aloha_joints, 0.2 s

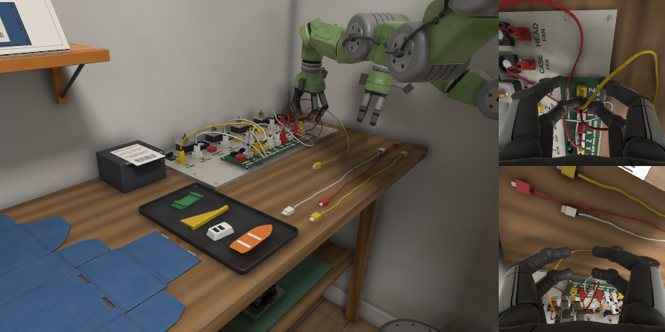R joints 3 -45 80 84 68 -148 -49, 403 -185 88, 12 12 -99, -34 94 7, 27, tips 18 -22 131, 18 21 131, -18 21 131, -18 -21 131. L joints -35 45 36 12 34 -103 66, 595 -164 71, 9 -9 -99, -100 1 -9, 48, tips 19 31 147, 18 -33 146, -18 -10 143, -18 6 142. Torso joints 648. Base. Camera -28 831 416, 60 -69 -41, -75 -66 1
[-0.604, 0.788, 0.624, 0.202, 0.585, -1.802, 1.149, 0.38, 0.019, 0.031, 0.147, 0.018, -0.033, 0.146, -0.018, -0.010, 0.143, -0.018, 0.006, 0.142, 0.053, -0.779, 1.392, 1.473, 1.184, -2.585, -0.854, 0.21, 0.018, -0.022, 0.131, 0.018, 0.021, 0.131, -0.018, 0.021, 0.131, -0.018, -0.021, 0.131, 0.648, 0.000, 0.000, 0.000]

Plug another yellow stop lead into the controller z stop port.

[-0.600, 0.787, 0.617, 0.205, 0.583, -1.795, 1.143, 0.38, 0.019, 0.032, 0.147, 0.018, -0.033, 0.146, -0.018, 0.007, 0.134, -0.018, -0.011, 0.132, 0.052, -0.779, 1.392, 1.473, 1.184, -2.585, -0.853, 0.21, 0.018, -0.022, 0.130, 0.018, 0.022, 0.130, -0.018, 0.022, 0.131, -0.018, -0.020, 0.131, 0.648, 0.000, 0.000, 0.000]
